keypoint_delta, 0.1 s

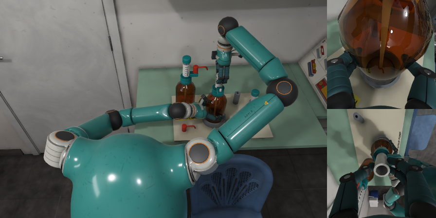R 213 738 864, -1 100 0, 8 0 -100, 23, tips 0 -21 145, 12 20 146, -12 19 146. L 213 939 864, 77 47 43, 49 0 -87, 87, tips 0 54 145, 12 -50 146, -12 -51 146. Base. Camera 1880, -2 73 68, 100 3 0

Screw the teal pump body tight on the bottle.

R500500500502500485499500515t500515494i500487496m500490496 L500501500493499514508499488t500463496i500529496m500531497 B500500500
